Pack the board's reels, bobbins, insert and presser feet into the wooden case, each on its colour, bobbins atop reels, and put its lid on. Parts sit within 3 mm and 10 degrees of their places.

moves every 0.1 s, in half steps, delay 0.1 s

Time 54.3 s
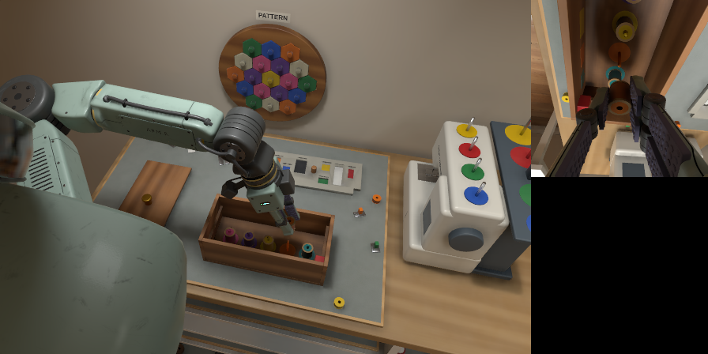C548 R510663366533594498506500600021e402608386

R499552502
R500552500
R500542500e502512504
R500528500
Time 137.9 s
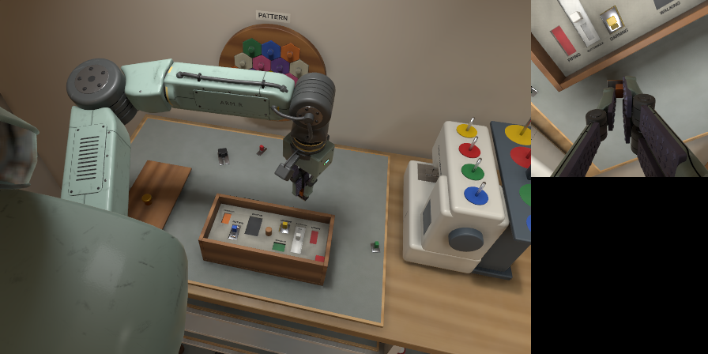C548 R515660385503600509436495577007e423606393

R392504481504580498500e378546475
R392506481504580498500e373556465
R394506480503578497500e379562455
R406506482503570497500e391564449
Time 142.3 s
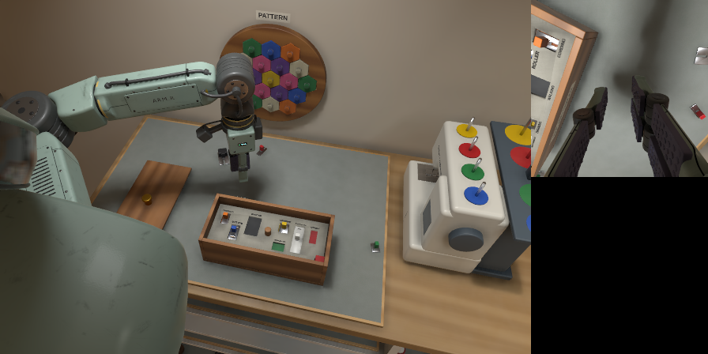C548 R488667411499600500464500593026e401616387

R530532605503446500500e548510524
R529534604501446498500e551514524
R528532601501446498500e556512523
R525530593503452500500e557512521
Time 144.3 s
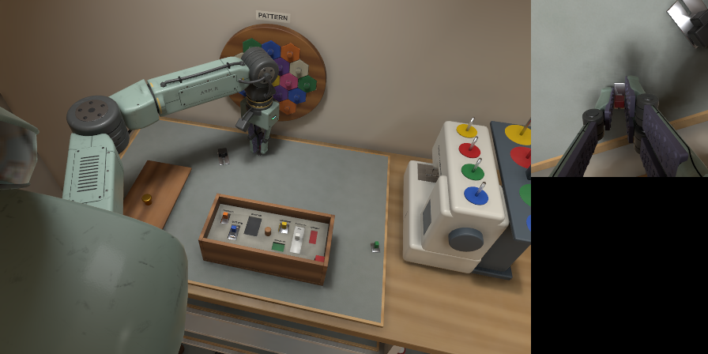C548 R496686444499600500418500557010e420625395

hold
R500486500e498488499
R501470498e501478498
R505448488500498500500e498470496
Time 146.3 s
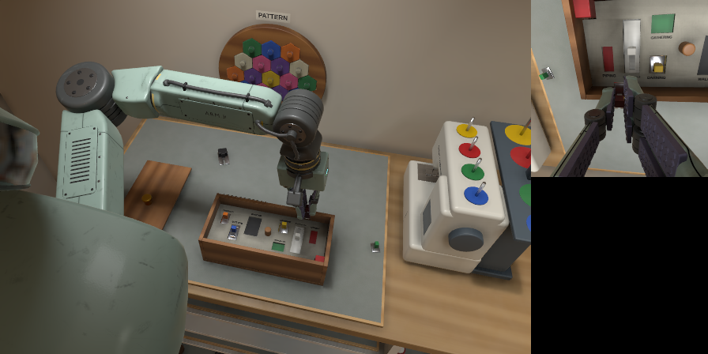C548 R523661370514599503404513526009e427605393

R512504466498496499500
R507502485
hold
R500500500
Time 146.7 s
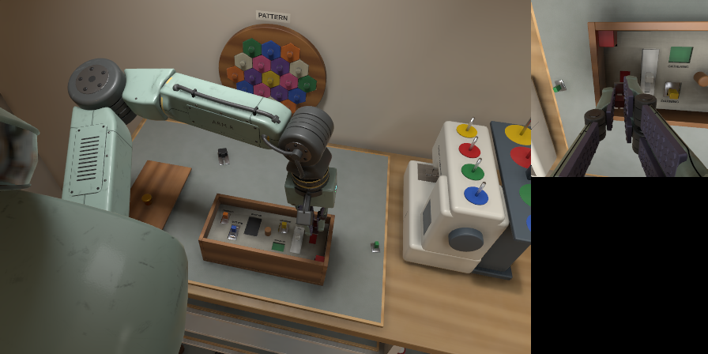C548 R524662365514599503404513524009e431604394

hold
R499504502
R499522502
R499542502500498500500
R499540502e497510503
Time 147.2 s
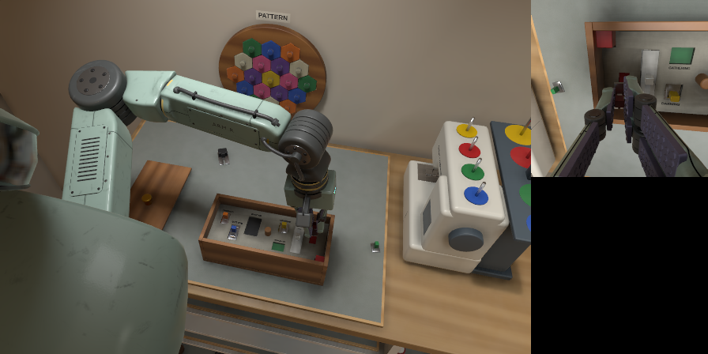C548 R524667365514599503404513523009e430607394

R500524500
R498512499
R498508499
R496504499
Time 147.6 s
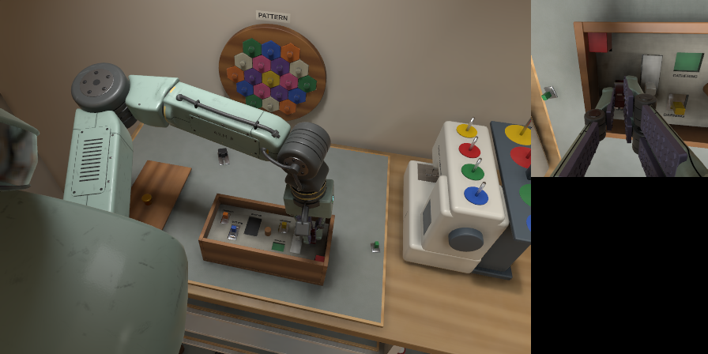C548 R524670365514599503404513523009e430607394

R494502498
R497502497499500507500
R503502500497500516500
R506504502496500520500
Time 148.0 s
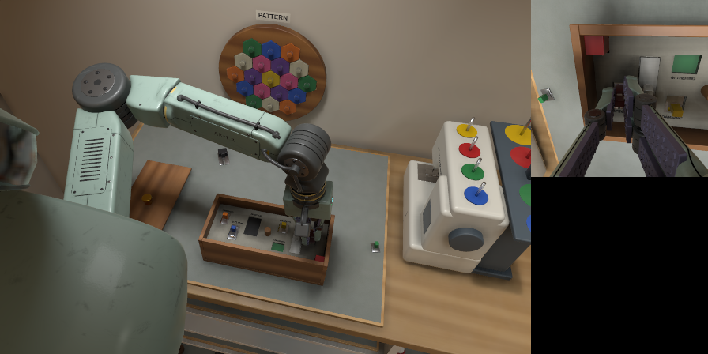C548 R524671365509600502403508523009e433607394

R507506504496500520500
hold
R503500500499500504500
hold
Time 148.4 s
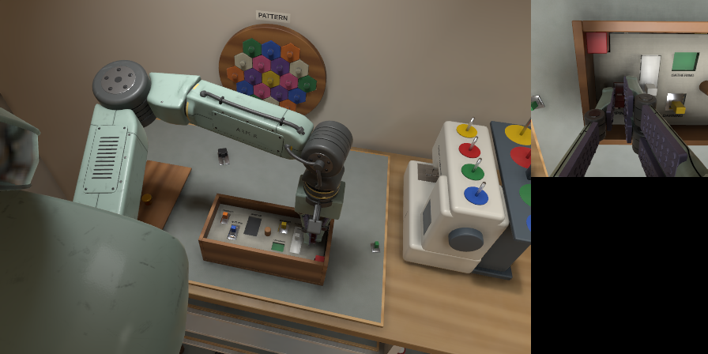C548 R525671365500600500403500523009e439606395

hold
R500500500500500500510
R500500500500500500508
hold
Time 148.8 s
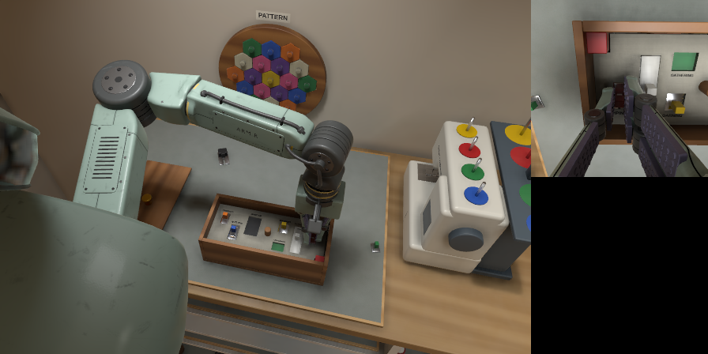C548 R525671365499600500403500523014e439606395

hold
R500498500
R500486500
R502472501500500500505
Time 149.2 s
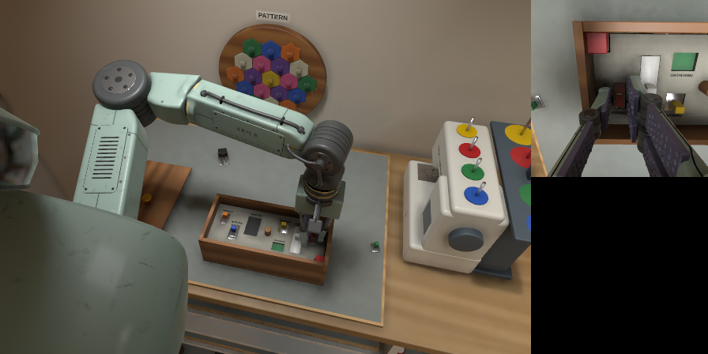C548 R525670365499600500403500523017e439606395

R506450502
R514438501500498500500e510468490
R536450504500494500500e532470490
R560474506500490500500
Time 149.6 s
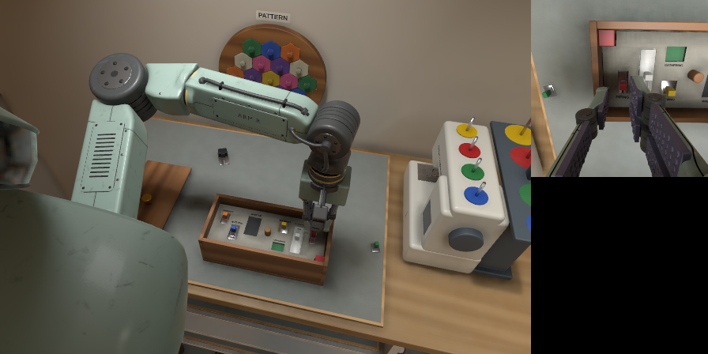C548 R528659366500600500402500521022e442600393

R580506509500486500500
R592532511500484500500
R594550512500484500500e587522492
R589560511501484498500
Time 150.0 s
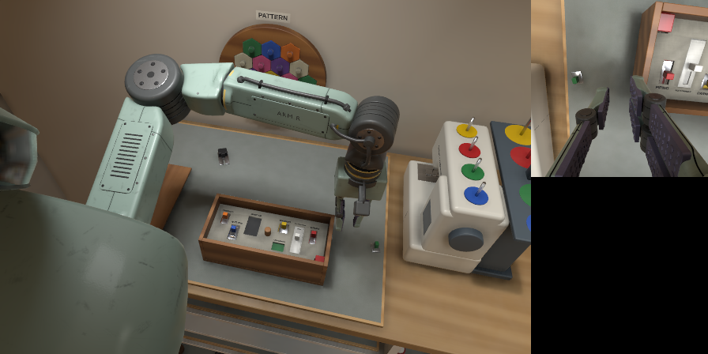C548 R546664368499600499401499510022e460603392

R578564510501486498500
R565560509501488498500
R545544506
R524524502501496498500
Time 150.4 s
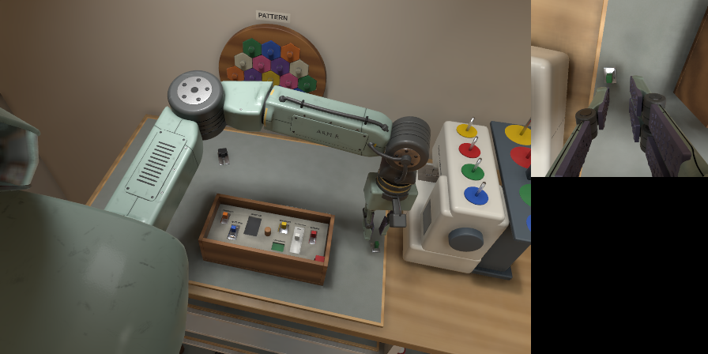C548 R560676370499600499400499502022e473610390

R510510500
R502504501
hold
hold
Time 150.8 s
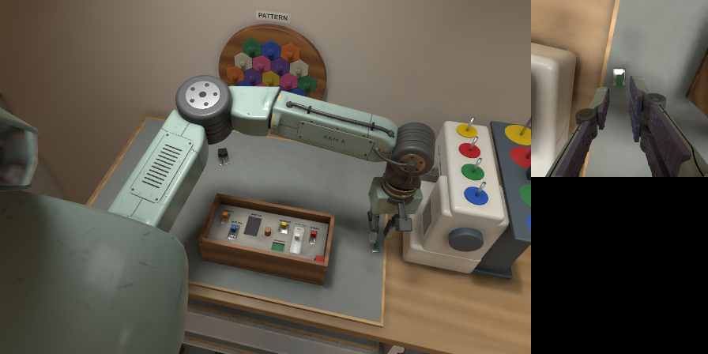C548 R561677370499600500400499501022e474611390

R500518500500494500496e499502502
R500538500500490500500e500510503
R500542500
R500532500500498500482
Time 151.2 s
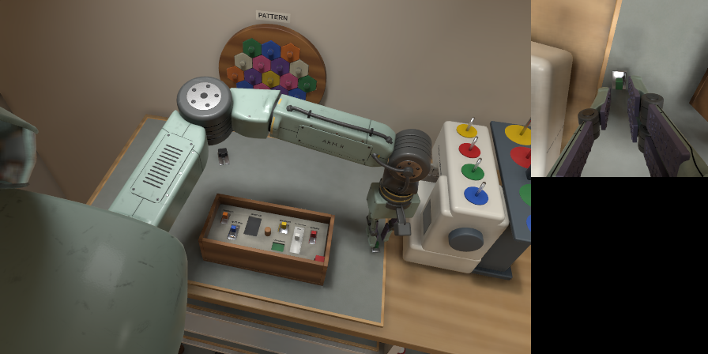C548 R561683370499600500400499496018e474613390

R501520498
R501510498
hold
hold
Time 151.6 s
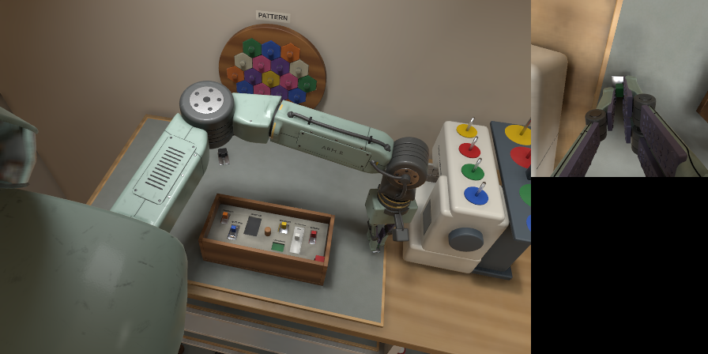C548 R561685370499600500400499496007e474614390

R500490500
R497474500
R493450499500506500500
R487434497500512500500e484464497
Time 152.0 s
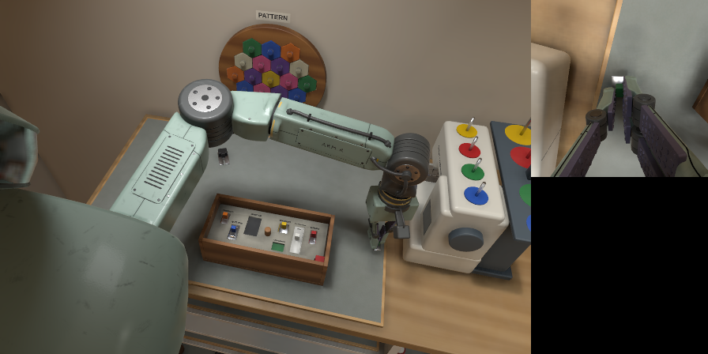C548 R560678370499600500400499499007e473612390

R473430496502526501500e476460498
R457434493503542503500e465464502
R441444490505556504500e455474507
R435452488503564505500e450476508
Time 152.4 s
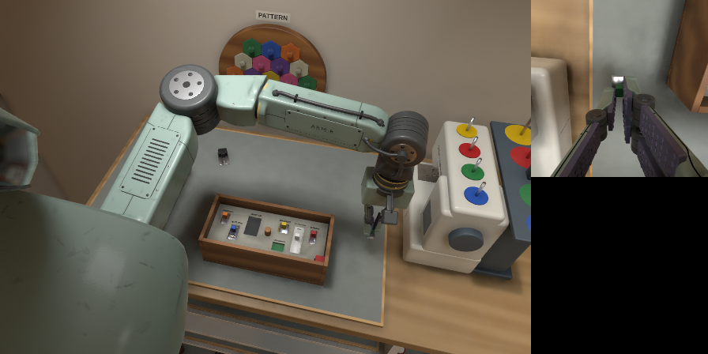C548 R552666368499600502403498525007e466604391

R429460488505570504500e444482508
R428470487505572504500e440490510
R423484486506574502500e436500512
R423496486506574502500e433508512
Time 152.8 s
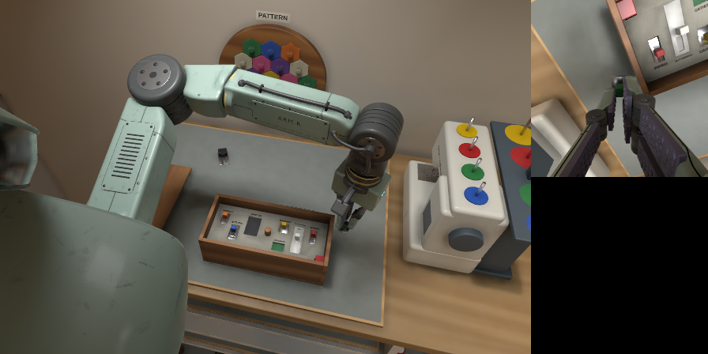C548 R537660365499600507429495570007e453602393

R423502486506576502500
R423504486506574502500
R423506486506574499500
R423508486506574499500e417530504
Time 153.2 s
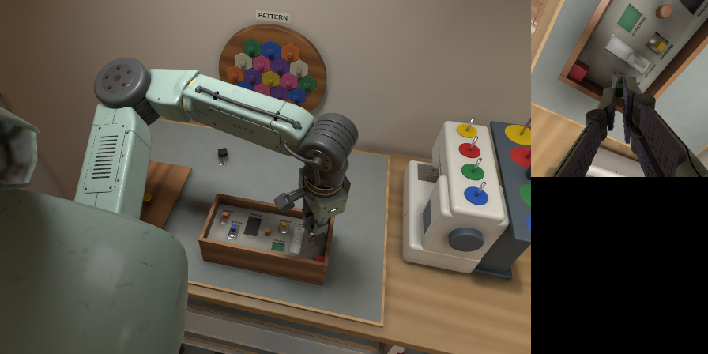C548 R521660362505599511476491597007e437607395

R431506487504568498500e420530499
R442504489504558498500
R461502491503540500500
R477502497500524500500
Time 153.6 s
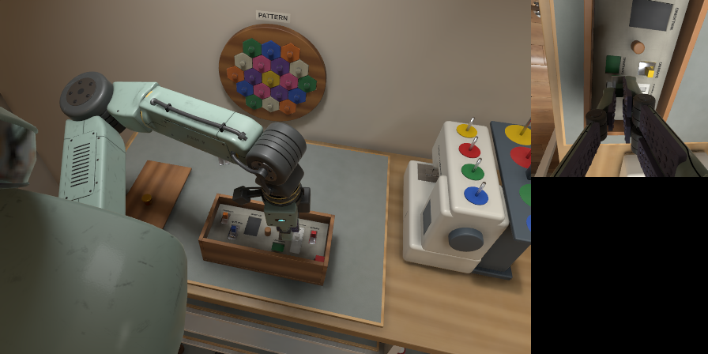C548 R508661360511599511517487598007e422613394

R491502498500510500500
hold
hold
hold
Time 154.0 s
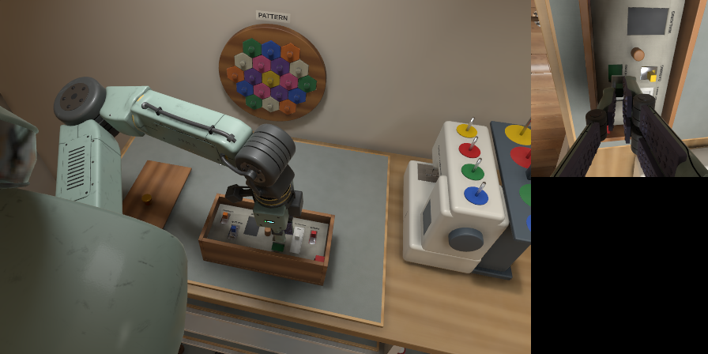C548 R507662359512599510522487597007e421614394

R500522500
R500542500
R500542500
R500524500
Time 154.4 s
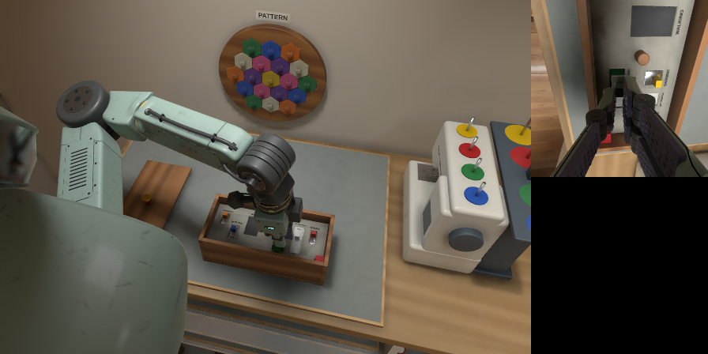C548 R507668360511599510522487597007e421617395

R500514500
R500508500
R497504497
R493502496499500502500
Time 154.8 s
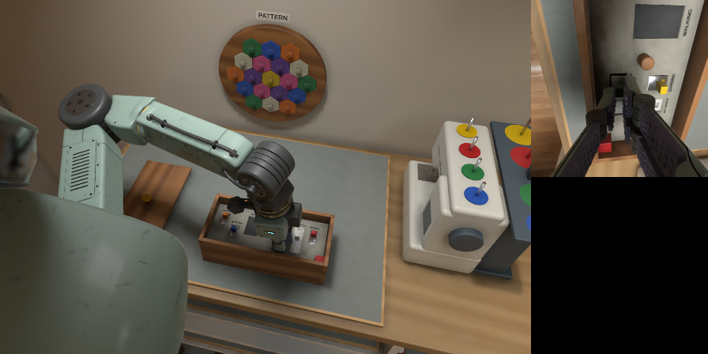C548 R507670359512599510522487597007e420619395

R496502499494500508500
R502504501490500512500
R505506504487500515500
R506506505487500515500
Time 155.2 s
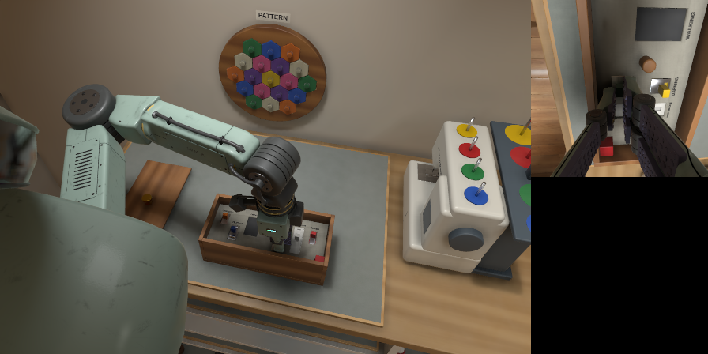C548 R507671359504600504522495597007e423619396

hold
R502500501497500503500
hold
R500500500
R500500500500500500510
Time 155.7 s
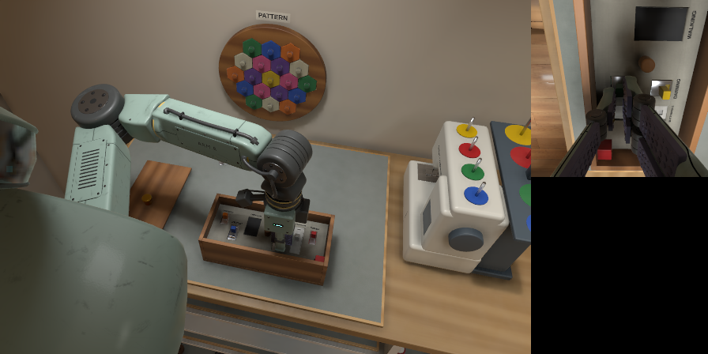C548 R508671360500600500522500597007e425619396

R500500500500500500508
hold
hold
R500498500
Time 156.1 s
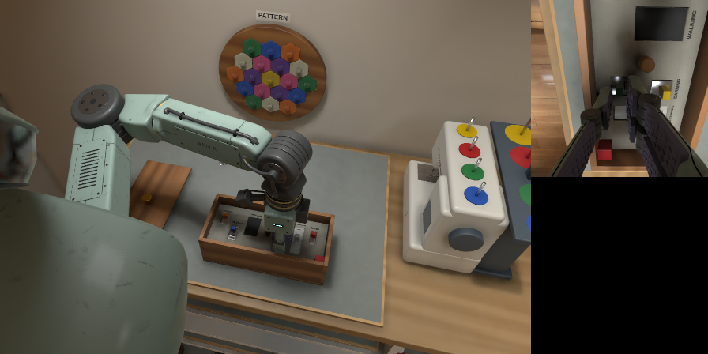C548 R508671360500600500522500597015e425619396

R500486500e500486497
R499470502500500500525e498478496
R498450506500496500500e497472495
R493440518500490500500e488470493
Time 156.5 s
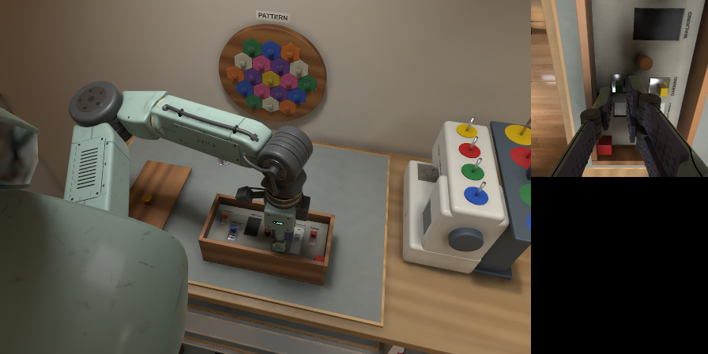C548 R507667360500600500522500597018e425616395

R484450539500474500500
R473472561500460500500
R465496583500446500500
R458512598500438500500
